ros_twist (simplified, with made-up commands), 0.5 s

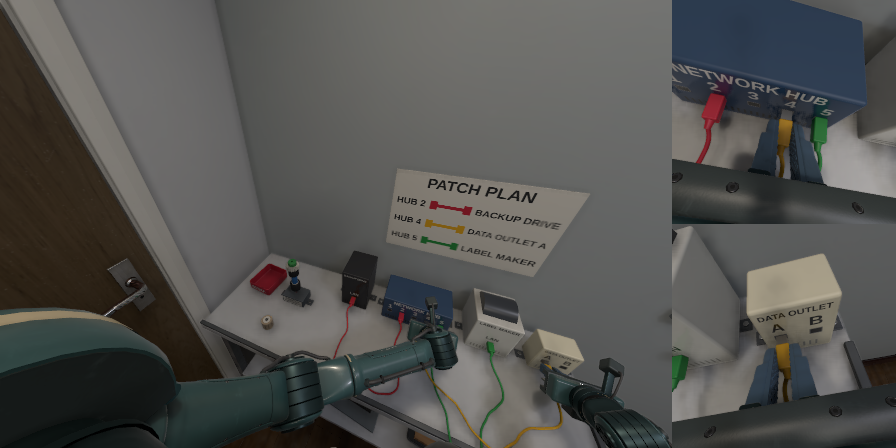R 569 -358 814, 78 2 -63, 3 -100 0, 13. L 566 -61 814, 70 1 -72, 2 -100 0, 14. Base. Camera 111 35 1436, 77 33 -55, 39 -92 0

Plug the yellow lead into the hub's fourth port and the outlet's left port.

right_twist: {linear: {x: 0.036, y: 0.001, z: -0.001}, angular: {x: 0.00, y: 0.00, z: 0.00}}
right_gripper: {position: 0.000}
left_twist: {linear: {x: 0.036, y: 0.001, z: 0.000}, angular: {x: 0.00, y: 0.00, z: 0.00}}
left_gripper: {position: 0.000}
cmd_vel: {linear: {x: 0.000, y: 0.000}, angular: {z: 0.000}}
